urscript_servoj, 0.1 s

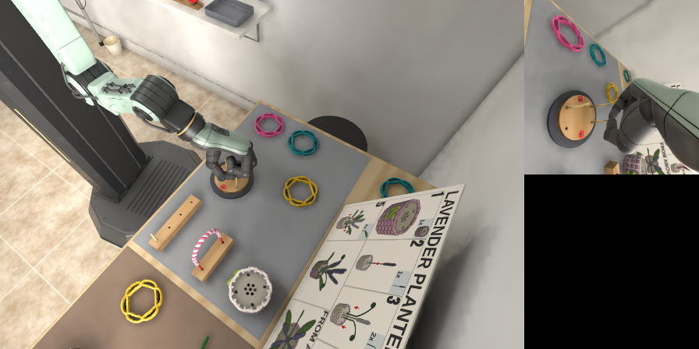R joints 16 1 119 14 -77 -57, 579 -96 65, 27 -37 -89, 82 57 1, 0, tips 22 46 129, 25 63 131, 8 54 78, -13 51 69. Torso joints 614. Camera 791 -397 700, -22 46 -86, 92 40 -2
servoj([0.2710, 0.0149, 2.0738, 0.2484, -1.3356, -0.9985])
rq_move(255)
set_thumb([0.022, 0.046, 0.129])
set_index([0.025, 0.063, 0.131])
set_middle([0.008, 0.054, 0.078])
set_ring([-0.013, 0.051, 0.069])
set_torso([0.614])

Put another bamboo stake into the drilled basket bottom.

servoj([0.2718, 0.0117, 2.0704, 0.2498, -1.3285, -1.0017])
rq_move(254)
set_thumb([0.023, 0.050, 0.127])
set_index([0.026, 0.059, 0.129])
